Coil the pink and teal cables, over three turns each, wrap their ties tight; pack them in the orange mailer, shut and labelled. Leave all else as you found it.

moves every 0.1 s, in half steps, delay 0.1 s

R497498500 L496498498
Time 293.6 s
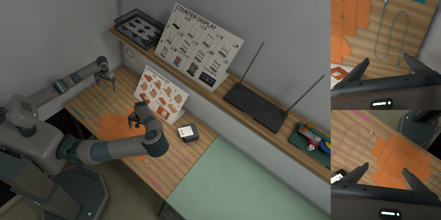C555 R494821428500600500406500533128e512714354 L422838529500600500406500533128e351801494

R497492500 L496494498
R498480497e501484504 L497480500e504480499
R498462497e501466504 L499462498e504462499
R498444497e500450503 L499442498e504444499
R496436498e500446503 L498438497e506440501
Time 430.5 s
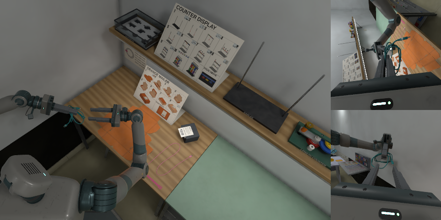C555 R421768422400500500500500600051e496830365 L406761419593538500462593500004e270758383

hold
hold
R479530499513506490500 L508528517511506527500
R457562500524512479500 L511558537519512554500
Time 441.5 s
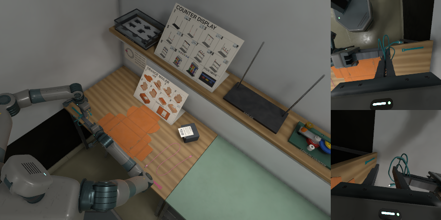C555 R395833451430519568484402511050e503837348 L399822452501600500423501564003e325741410

R520532522
R515522519 L499498498
R509510508
R499490493
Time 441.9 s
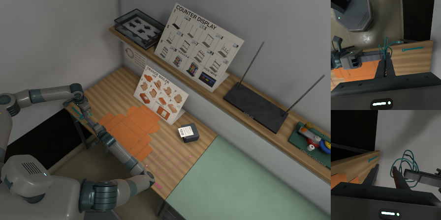C555 R398838455429519568484402511051e506835349 L399822452501600500423501564003e325742410

R496476478
R500472464
R510476457
R526482452
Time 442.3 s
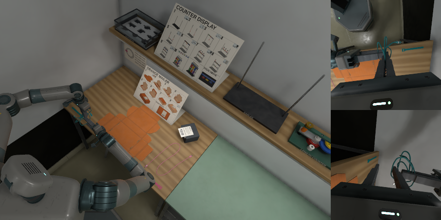C555 R398835451430520568484402511050e506836348 L399822452501600500423501564003e325742410

R541486448
R553490444
R559492442
R562494439
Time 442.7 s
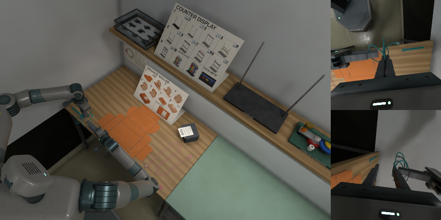C555 R405833443430520568484402511051e512836340 L399822451501600500423501564003e325742410

R560498443
R544502458
R526508472
R515508481
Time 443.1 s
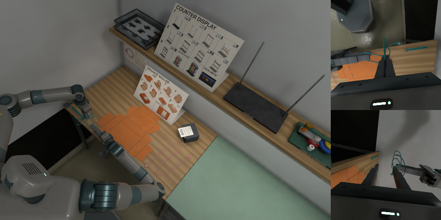C555 R413832436429519568484402511052e521833333 L402823449502600497425503566003e326743410

hold
hold
hold
hold
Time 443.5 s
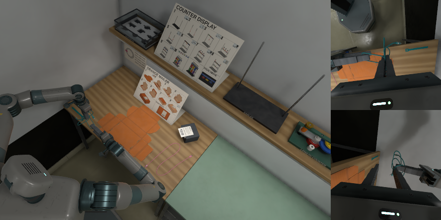C555 R413832436429520568483402511052e522832333 L402823449502600497425503566003e326743410

hold
R496508498
R481508512
R475502517
R479492516
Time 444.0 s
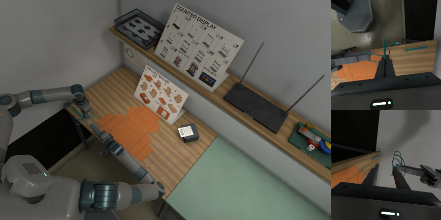C555 R412832437429520568483402511052e520833334 L401823450501600498424502565003e326742410

R486480511e490498523
R493466508e497492525
R495458504
R498456501
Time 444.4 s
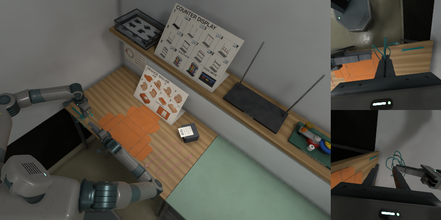C555 R409830440430520568484402511050e518833337 L399822452501600500423501564003e325742410

R497468500
hold
hold
R498496497
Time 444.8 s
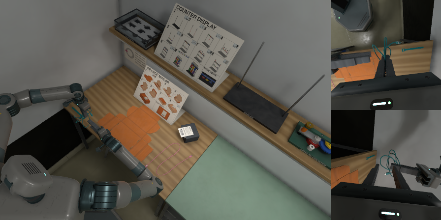C555 R409824440430520568484402511050e518832339 L399822452501600500423501564003e325742410

hold
hold
hold
R499498498e512484516
Re520476522
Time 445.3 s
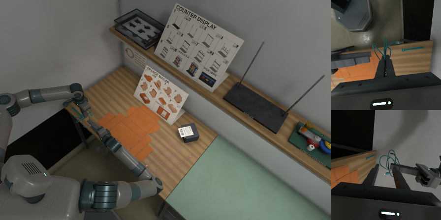C555 R409824440430519568484402511050e518832339 L399822452501600500423501564003e325742410

R505496494
R523492474
R537488446
R529488407
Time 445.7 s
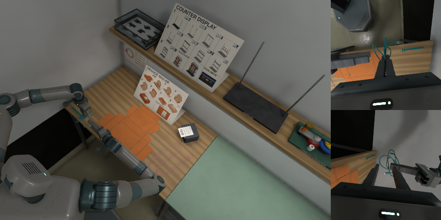C555 R410824439430519568484402511050e522829340 L399822452501600500423501564003e325742410

R505498377
R477516373
R459536385 L496504508502500503500
R444550402 L494522541511500511500
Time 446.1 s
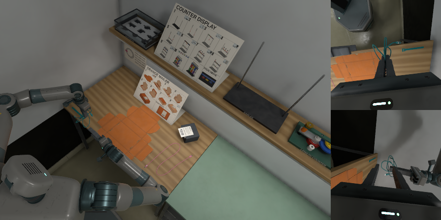C555 R413824421430520568484402511050e525832325 L400822452501600500423501564003e325742410

R433558420500502500500e430554417 L490542571520500522500
R426564454496508498500 L489558590527500532500
R417570488495516496500 L486562587532500538500
R410568517491524495500 L485564565534500540500e596524503
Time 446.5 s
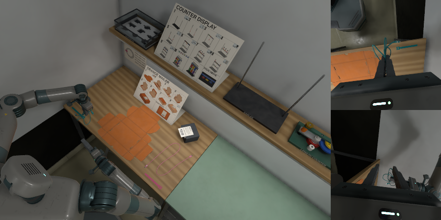C555 R402833407431520569484402512050e513842309 L398828461491599508424488564003e334744411

R402560533489526493500 L482564545536500540500
R399550543489526493500 L480564526535500539500
R398544549491524495500 L481564518535500539500
R402540553491524495500e322518502 L484564512534500540500
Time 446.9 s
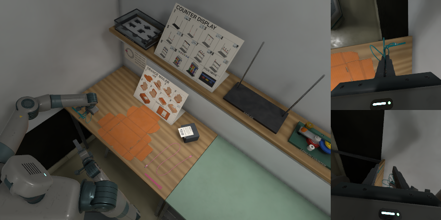C555 R386844412442526577483403519050e483853303 L396840471468591527430458558003e349748411

R403534558491522495500 L492562506531500537500
R403530561492520496500e344494528 L502560499520502525500e562570485
R412522556494516495500e369488534 L511556489510502513500e536568485
R441514535e418488528 L518550481
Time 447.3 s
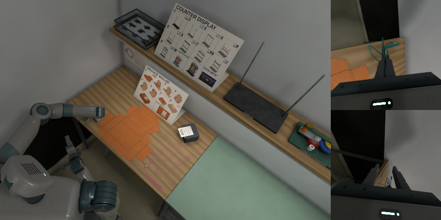C555 R370851423453531583484405527050e453855304 L394851473450576542441435549003e362758409

R472504517e462494517 L524544476
R494500502500502500500e493498508 L533538471
Re499500506 L538534468e525546486
L538530468498500497500e515548486
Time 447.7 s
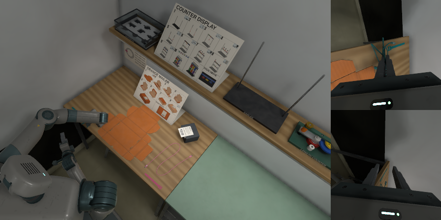C555 R362853428458534584483406529050e442853307 L398859469449575543443434548003e366766407

L535530467494500492500
L531524471488500484500
L529518472482500476500
L526512478474500467500
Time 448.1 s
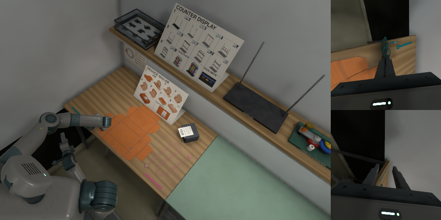C555 R362853428458533584484406529050e442854307 L404865464452578540440437550003e368773405

L521510481470500462500
L515508486468500459500
L511506489468500459500
L510504490468500459500
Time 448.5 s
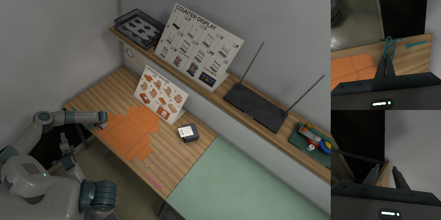C555 R362853427458533584484406529050e442854307 L408867461469592526430460559003e359773407

R502498499 L510502490465500459500
L508502491465500459500
L507500492468500459500
L505500494470500462500
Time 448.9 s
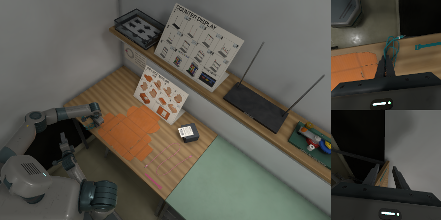C555 R362853428458533584484406529050e442854307 L410868459493600506424490564003e349776408

L505496494475500468500
R500498497 L504496495484500479500
hold
hold
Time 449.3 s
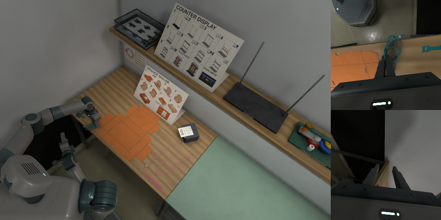C555 R362853428458533584484406529050e442854307 L411868459512599491424515563003e344780407

hold
hold
hold
R502498499
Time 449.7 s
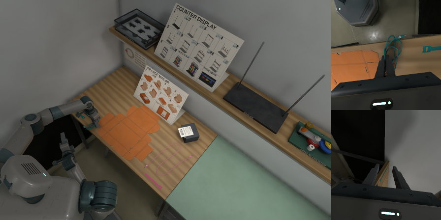C555 R362853427458533584484406529050e442854307 L411868459513599490424517563003e344780407

R503498500
hold
hold
hold
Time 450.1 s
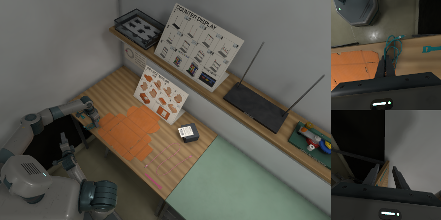C555 R362853428458533584484406529050e442854307 L411868459513599490424516563003e344780407

L497484500514500517500e511472507
L494468502526500533500
L489452509538500546500
L479450516541500549500
